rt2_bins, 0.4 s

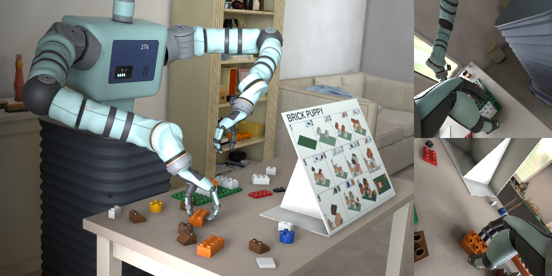R 570 -196 21, 0 -1 -100, 92 40 0, 33, tips 13 16 104, 18 62 105, 3 61 105. L 401 105 102, 0 0 -100, 6 100 0, 42, tips 13 -12 105, 18 -67 106, 4 -67 106. Base. Camera 1331 -1106 467, -62 75 -22, 76 65 5

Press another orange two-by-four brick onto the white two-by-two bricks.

0 128 128 128 128 128 128 216 130 140 124 127 119 125 129 125 126 128 128 128 128 128 128 120 128 128 128 128 128 128 128 128 128 128 128 128
